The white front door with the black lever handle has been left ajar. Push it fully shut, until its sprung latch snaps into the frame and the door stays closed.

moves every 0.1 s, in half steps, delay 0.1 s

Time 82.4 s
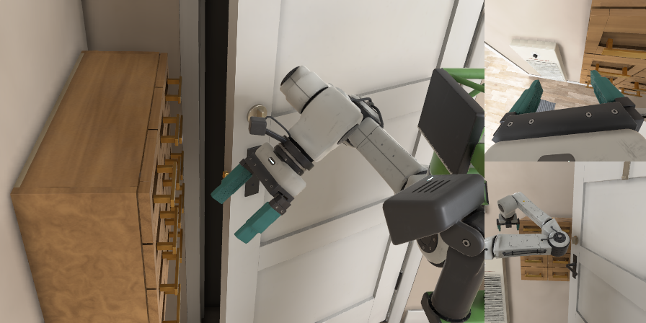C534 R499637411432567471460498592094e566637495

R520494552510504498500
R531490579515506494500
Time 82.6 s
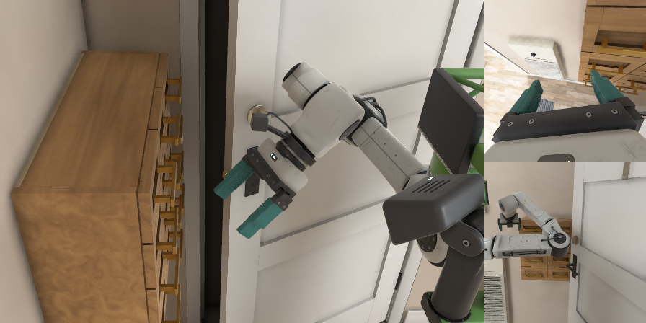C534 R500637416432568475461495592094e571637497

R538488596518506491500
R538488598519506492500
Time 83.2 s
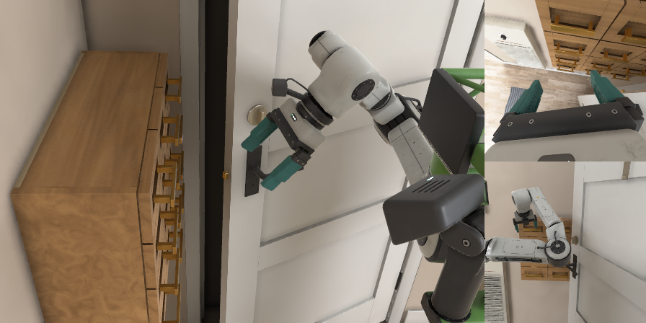C534 R512633448436577493466480592094e596638499

R530488602518508494500
R528488602518508494500
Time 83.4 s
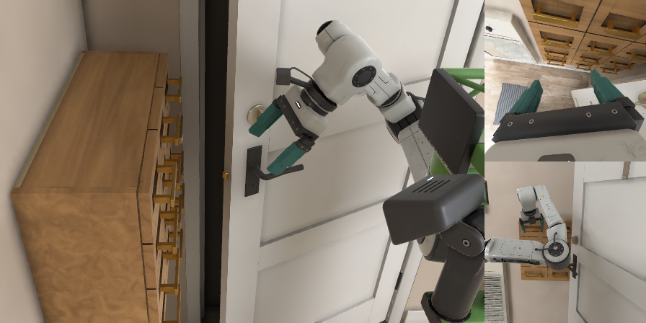C534 R515632459438579500468475591094e602638498

R525488603519506492500e566474492
R522490603519506492500
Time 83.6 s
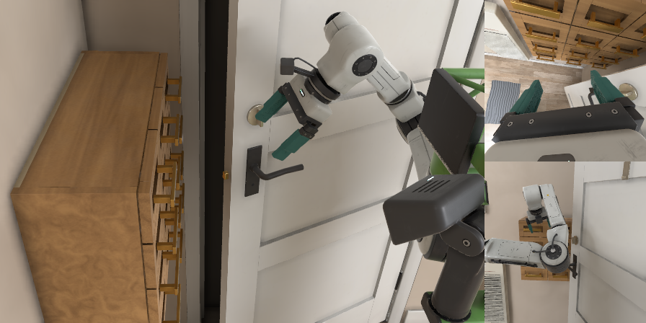C534 R518631470440580506469470590094e609636497

R519488606518508494500
R514490607516508493500
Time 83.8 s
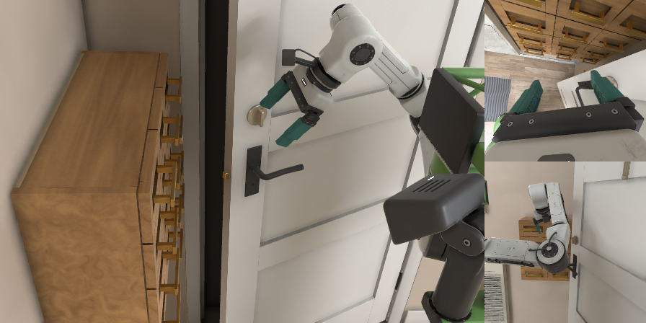C534 R520630482442581513471465589094e614634496

R510490596519508492500
R504492583519506492500
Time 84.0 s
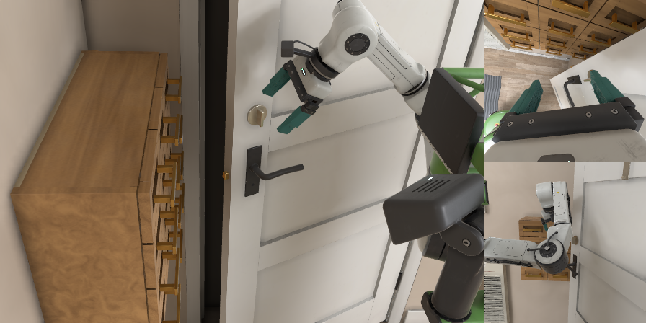C534 R521629493445581520472460587094e616633496

R498494563515506494500
R497496542511504496500
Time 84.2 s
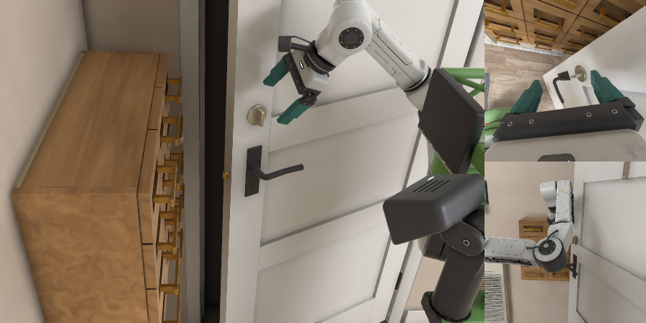C534 R521628500448582525472456585094e616631496

R499498520507502498500
R499498507503502500500
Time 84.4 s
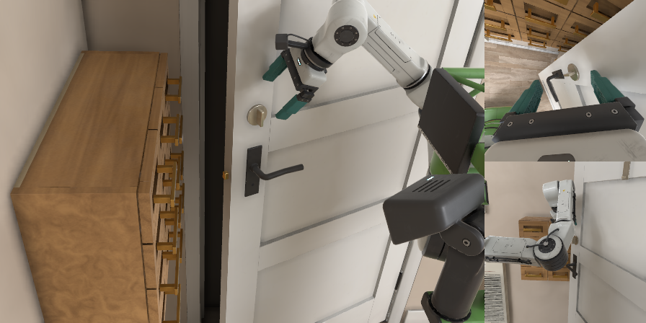C534 R521628503449581528473454584094e616630496

hold
R498500499
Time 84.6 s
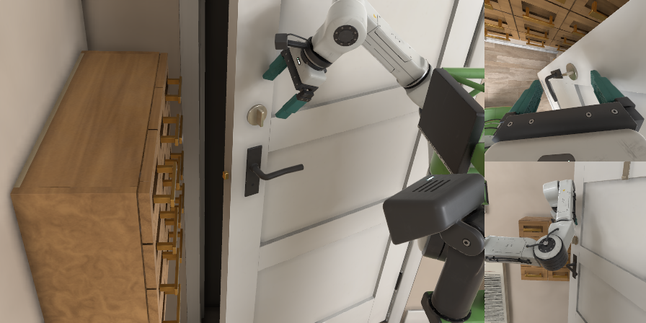C534 R521628503449581529473453584094e616630496

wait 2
R498500506
R493500512
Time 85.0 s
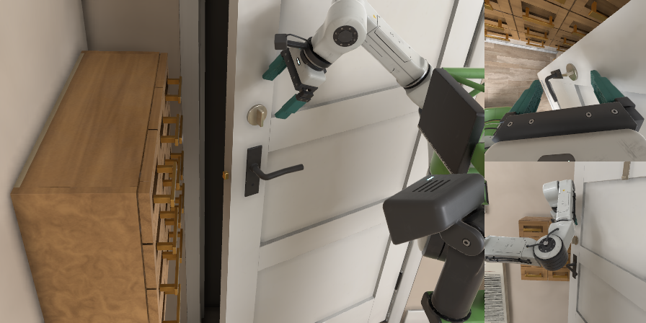C534 R521628503449581529473453584094e616630496

R488500518
R484498523499502502500
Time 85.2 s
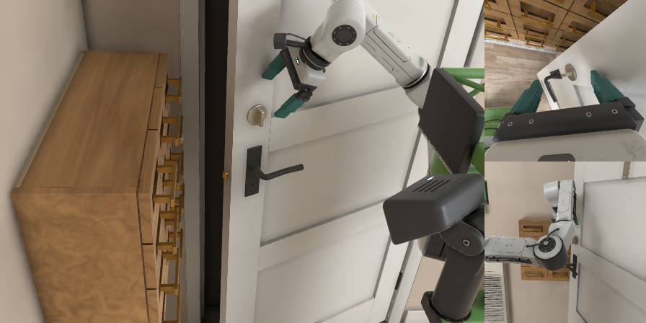C534 R520628505449581529473453584094e615630496

R477498535499506504500
R468498549498510506500
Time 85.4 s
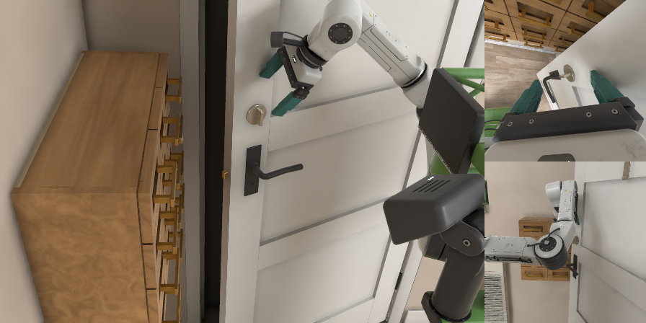C534 R518628507449581529475454585094e613630496

R462498562498512506500
R459498572498512509500
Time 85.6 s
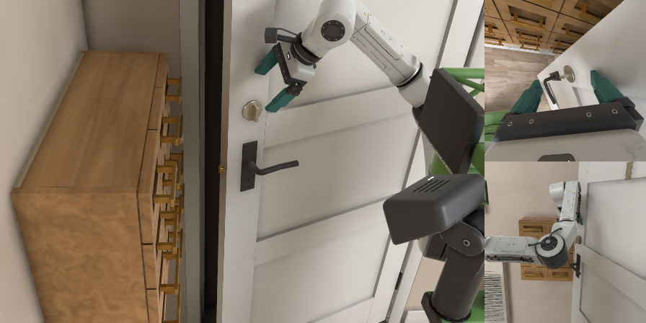C534 R514628513448580530479454586094e610629497

R458498577497514510500
R460498578497514510500
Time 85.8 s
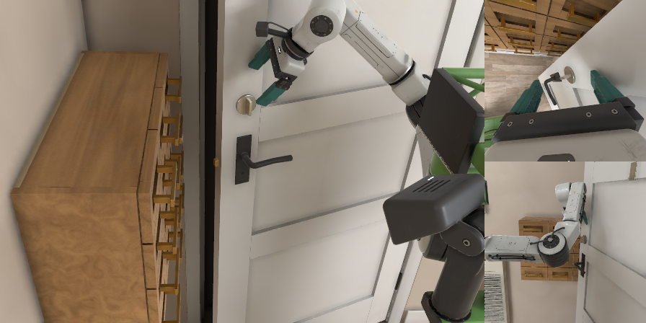C534 R510628521447579531484455588094e606629498

R462498578498514509500
R464498579497514510500
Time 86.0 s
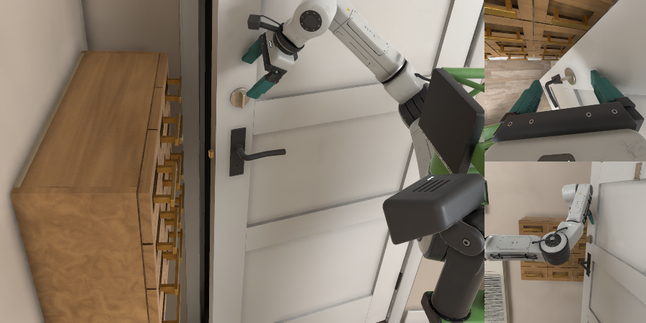C534 R504628532446577533492456589094e602629498

R466498580498514512500
R468498580498514512500
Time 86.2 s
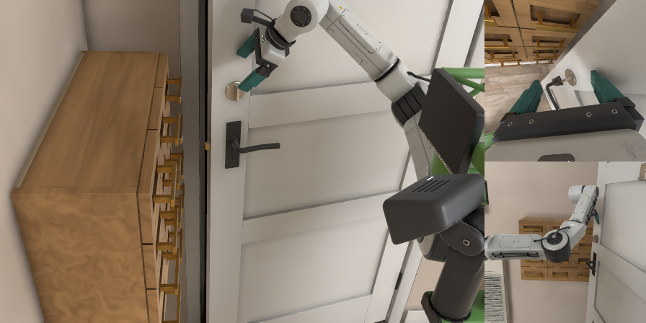C534 R501627538445576534497457590094e598629499

R472498575498514512500
R477498572498514512500
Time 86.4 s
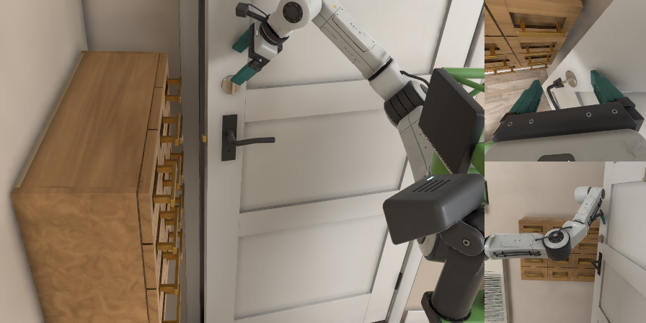C534 R498627547444574537503458591094e594628499

R481496564500512510500
R482496560500510510500
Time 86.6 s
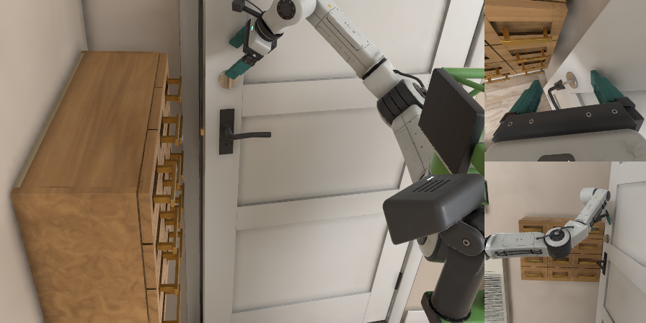C534 R495627556443572539510459591094e590627499

R484496554500510510500
R488498550500508510500
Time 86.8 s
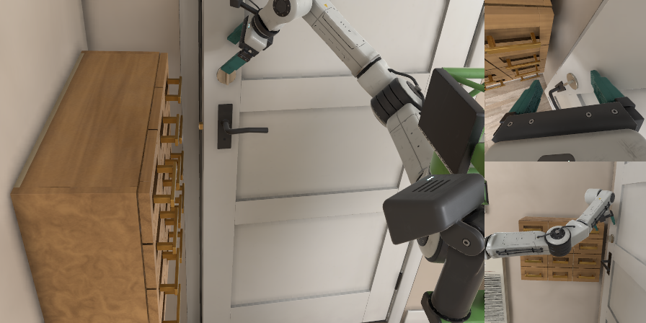C534 R494627561442571540514460590094e587627498

R490496544501508508500
R492498538499508507500
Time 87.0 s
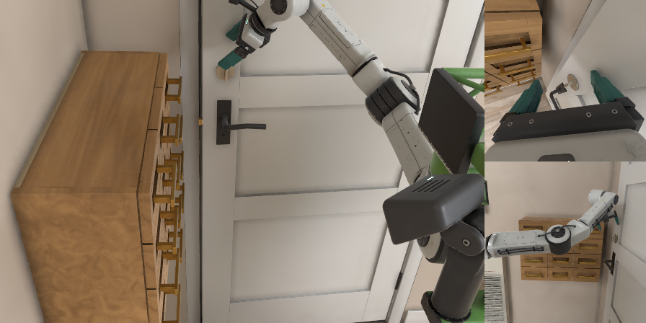C534 R492627567441569542519461590094e584626498

R493498531501506506500
R494498526501504506500
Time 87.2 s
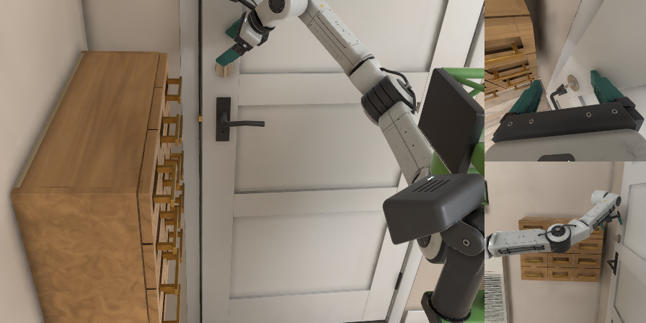C534 R491627570440568543521461590094e582626498

R496498520
R499498514
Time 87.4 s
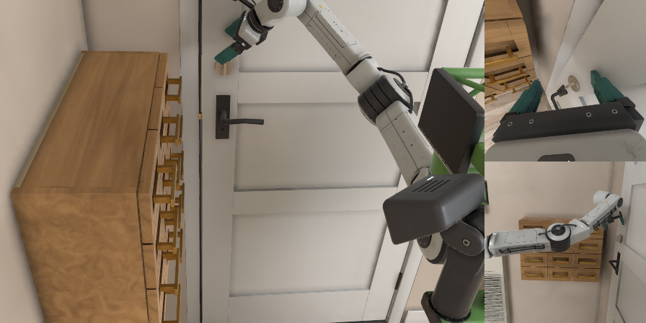C534 R491627573440567544523462590094e581625498

R498498509
hold
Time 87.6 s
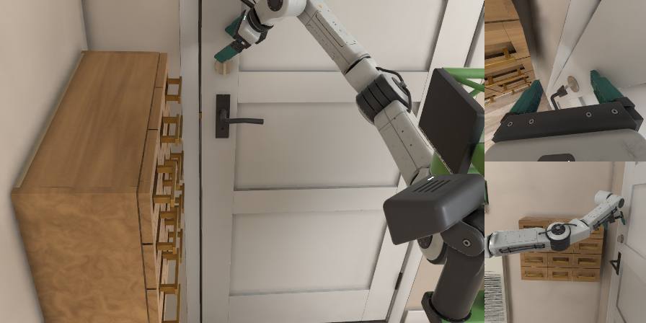C534 R491627573440567544523462590093e580625498

R498500506
hold
R498498509
